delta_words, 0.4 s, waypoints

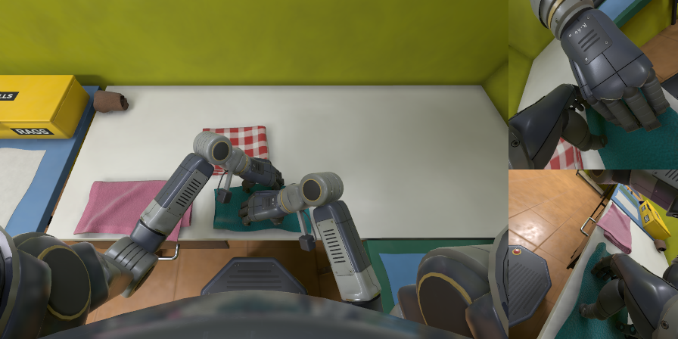R 22 638 173, 0 100 0, -100 0 3, 63, tips 15 8 124, 21 86 125, 4 86 125, -13 87 121, -28 89 109. L 20 637 267, 0 100 0, -100 0 0, 64, tips 15 -7 124, 21 -86 125, 4 -86 125, -13 -86 122, -28 -89 109. Base. Head 0 62. Camera 1439, 0 88 47, 100 0 0

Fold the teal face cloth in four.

R down 4 tipaway 0 open 1t500500500i500500500m500500500r500500500l500500500 L down 5 away 1 tipaway 0 close 1t500500500i500500500m500500500r500500501l500501500 E500500
